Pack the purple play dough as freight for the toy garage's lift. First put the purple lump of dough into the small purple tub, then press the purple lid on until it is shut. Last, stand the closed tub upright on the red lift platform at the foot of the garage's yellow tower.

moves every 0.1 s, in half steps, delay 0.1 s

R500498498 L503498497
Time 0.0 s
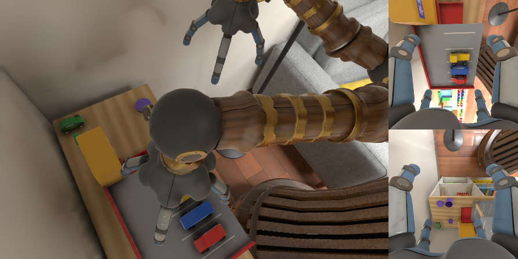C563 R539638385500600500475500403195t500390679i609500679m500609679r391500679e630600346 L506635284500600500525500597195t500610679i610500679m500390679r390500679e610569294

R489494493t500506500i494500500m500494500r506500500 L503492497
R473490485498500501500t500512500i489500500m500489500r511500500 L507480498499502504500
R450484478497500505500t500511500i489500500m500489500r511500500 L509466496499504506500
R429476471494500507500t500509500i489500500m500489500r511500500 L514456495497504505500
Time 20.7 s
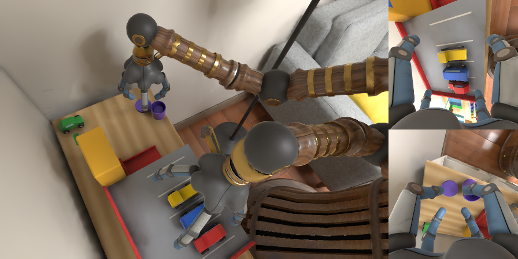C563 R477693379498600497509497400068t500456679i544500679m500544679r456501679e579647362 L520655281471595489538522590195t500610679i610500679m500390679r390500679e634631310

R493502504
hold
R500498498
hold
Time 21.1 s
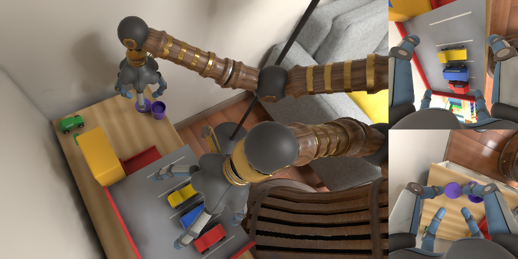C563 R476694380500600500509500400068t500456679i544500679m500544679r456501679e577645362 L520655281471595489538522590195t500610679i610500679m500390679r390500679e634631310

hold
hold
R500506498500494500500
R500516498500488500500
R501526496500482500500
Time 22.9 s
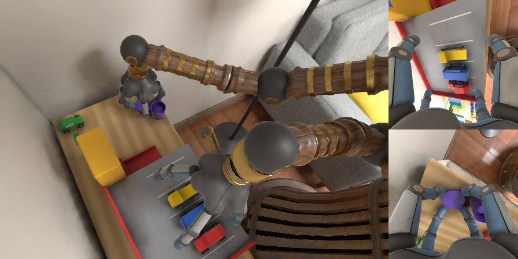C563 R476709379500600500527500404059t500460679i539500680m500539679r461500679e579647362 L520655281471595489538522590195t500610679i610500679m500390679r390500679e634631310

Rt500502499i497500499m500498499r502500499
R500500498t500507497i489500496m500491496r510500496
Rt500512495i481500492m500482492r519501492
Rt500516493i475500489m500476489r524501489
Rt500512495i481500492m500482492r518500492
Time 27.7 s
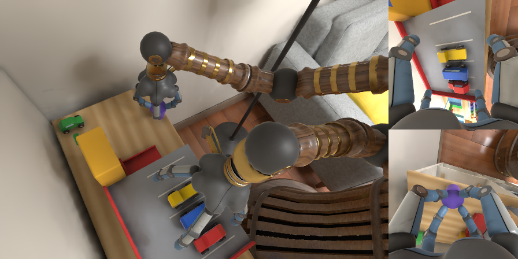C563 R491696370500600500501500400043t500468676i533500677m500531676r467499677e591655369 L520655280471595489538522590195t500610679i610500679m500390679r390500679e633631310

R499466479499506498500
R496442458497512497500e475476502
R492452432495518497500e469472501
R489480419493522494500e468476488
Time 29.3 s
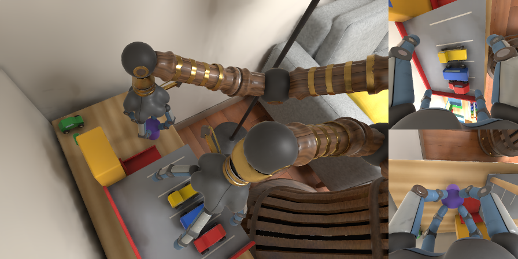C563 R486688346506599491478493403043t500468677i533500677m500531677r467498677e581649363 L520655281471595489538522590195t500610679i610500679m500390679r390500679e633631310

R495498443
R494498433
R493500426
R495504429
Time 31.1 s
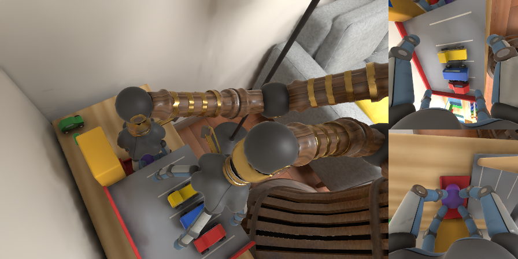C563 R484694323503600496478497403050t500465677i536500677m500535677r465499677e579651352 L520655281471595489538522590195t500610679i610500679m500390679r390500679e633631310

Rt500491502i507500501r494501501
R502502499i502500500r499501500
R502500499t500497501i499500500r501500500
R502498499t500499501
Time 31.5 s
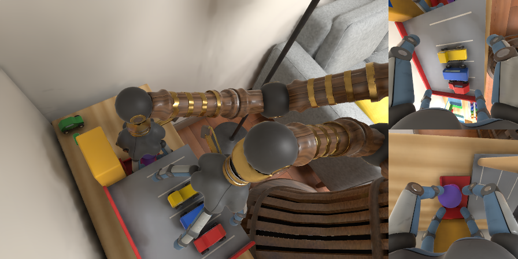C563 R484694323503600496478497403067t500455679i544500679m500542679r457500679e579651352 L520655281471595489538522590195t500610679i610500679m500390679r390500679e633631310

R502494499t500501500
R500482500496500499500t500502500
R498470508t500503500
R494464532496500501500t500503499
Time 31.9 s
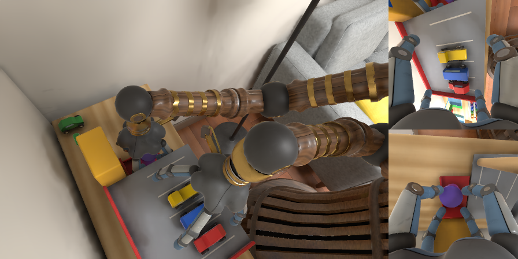C563 R484692323504600494478495403067t500455680i542500679m500542679r458500679e578650352 L520655281471595489538522590195t500610679i610500679m500390679r390500679e634631310

R493464554497500503500
R493464572498500508500
R490468582500500508500
R490468584500500508500
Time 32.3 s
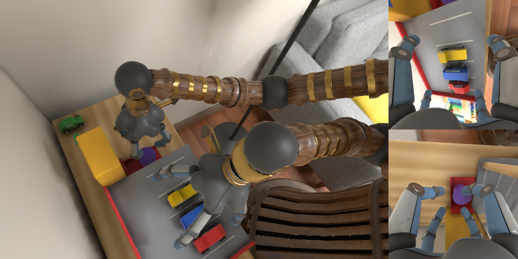C563 R482684336500600492478492403064t500458679i542500679m500542679r458500679e579648360 L520655281471595489538522590195t500610679i610500679m500390679r390500679e634631310

R491468580500500510500
R493474570500500508500
R494478558501500506500
R496482544501500506500
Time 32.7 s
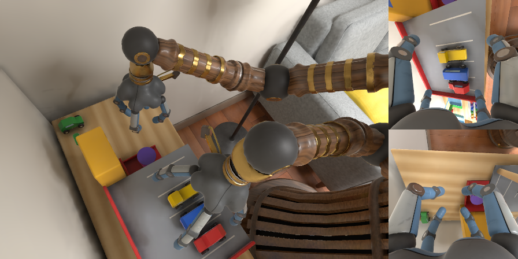C563 R480679353494599492479490403064t500458679i542500679m500542679r458500679e581647367 L520655281471595489538522590195t500610679i610500679m500390679r390500679e633631310

R497486530
R500492516
hold
hold
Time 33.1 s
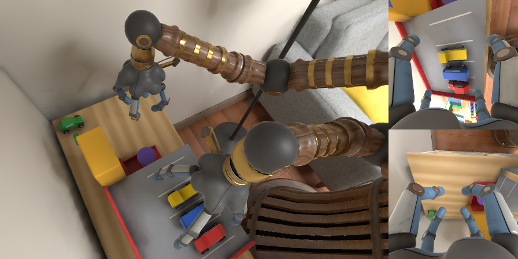C563 R479676359491599492479490403064t500458679i542500679m500542679r458500679e581646369 L520655281471595489538522590195t500610679i610500679m500390679r390500679e633631310

R501498496
hold
hold
hold
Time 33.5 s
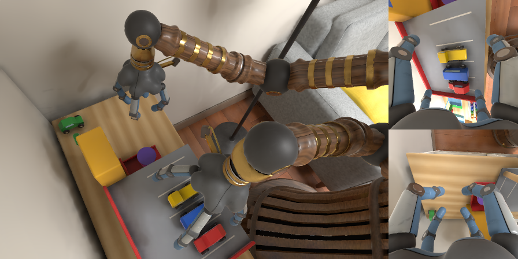C563 R479676359491599492479490403064t500458679i542500679m500542679r458500679e581646369 L520655281471595489538522590195t500610679i610500679m500390679r390500679e633631310

hold
hold
hold
hold
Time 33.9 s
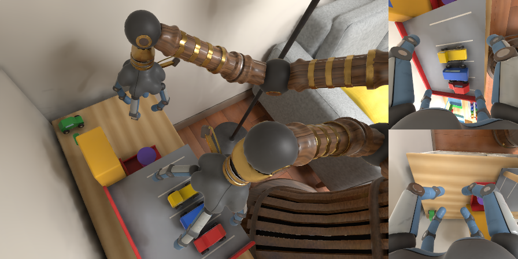C563 R479676359491599492479490403064t500458679i542500679m500542679r458500679e581646369 L520655281471595489538522590195t500610679i610500679m500390679r390500679e634631310

done
